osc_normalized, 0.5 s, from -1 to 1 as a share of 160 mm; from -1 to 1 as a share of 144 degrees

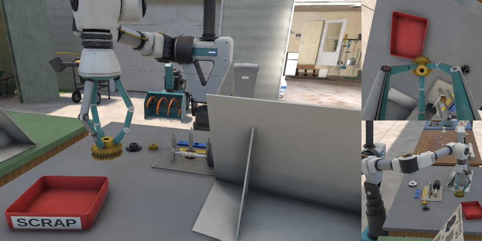R 687 -57 133, -1 0 -100, -100 -6 1, 27, tips 0 -20 199, 18 10 199, -17 10 199. Base. Camera 1068 274 340, -89 -34 -31, -37 93 3

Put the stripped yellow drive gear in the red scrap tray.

[0.371, -0.206, -0.227, 0.000, 0.000, -0.009, 0.85, 0.000, 0.000, 0.000, 0.000, 0.000, 0.000, 0.000, 0.000, 0.000, 0.000, 0.000, 0.000]
